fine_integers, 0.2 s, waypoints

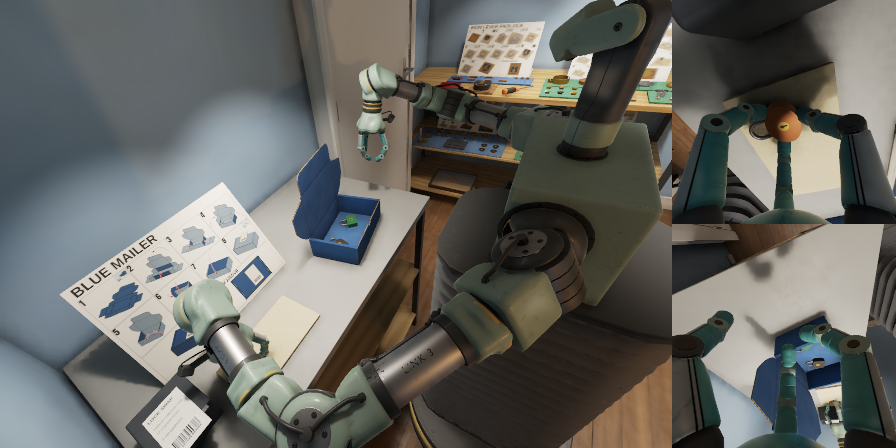R 553 -224 170, 5 18 -98, -65 76 10, 55, tips 0 -70 147, 28 12 145, 1 5 142. L 500 478 25, 0 0 -100, 98 18 0, 40, tips 0 25 146, 25 -15 146, -26 -15 146. Base. Camera 94 582 677, 48 -59 -65, -84 -53 -13
55312,-22373,16983,-10316,28368,2310,5471,0,-6960,14691,2847,1206,14548,137,537,14246,49976,47829,2515,-20130,-24103,23,4006,0,2459,14573,2512,-1465,14595,-2643,-1503,14617,0,0,0

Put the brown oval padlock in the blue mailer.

55320,-22352,16992,-10311,28363,2325,5437,0,-6923,14716,2881,1186,14556,165,528,14228,49564,43522,7367,-20102,-24168,-29,2521,0,960,13973,513,-265,13695,-643,-403,13717,7,-53,-2
